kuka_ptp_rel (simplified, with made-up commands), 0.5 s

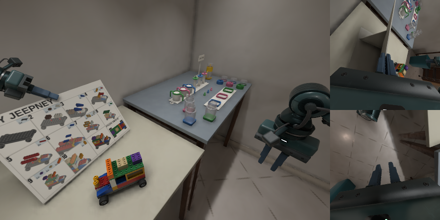R joints 91 81 -82 126 -85 97 -79, 342 -332 152, 0 0 -100, 82 58 0, 21. L joints 103 55 -96 51 138 -78 -26, 605 376 265, 35 -67 -66, -46 -73 50, 3. Torso joints 292. Base. Camera 119 -7 491, 84 -7 -53, -8 -100 0

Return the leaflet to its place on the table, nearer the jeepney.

R: PTP_REL {A1 0.20, A2 -0.25, A3 0.15, A4 -0.18, A5 0.23, A6 0.34, A7 0.10}
L: PTP_REL {A1 0.99, A2 -1.66, A3 -4.36, A4 -1.21, A5 3.22, A6 1.70, A7 -1.46}
L: GRIP(3.9)
SET_torso({t1 -1.9})
